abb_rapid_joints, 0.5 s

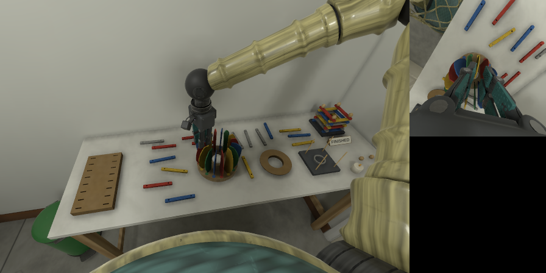R joints 128 39 48 126 -75 -63 145, 581 -135 216, 0 -2 -100, 95 30 0, 18. Torso joints 660. Base. Camera 128 -21 728, 66 -18 -73, -26 -97 0
MoveAbsJ [127.8,38.9,48.2,126.2,-74.6,-62.6,145.1], vmax, fine, tool0;
g_MoveTo 18.2;
Set_torso [659.8];
Set_base [0.0,0.0,0.0];

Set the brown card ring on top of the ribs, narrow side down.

MoveAbsJ [128.9,46.2,46.5,128.1,-76.7,-65.3,129.3], vmax, fine, tool0;
g_MoveTo 58.0;
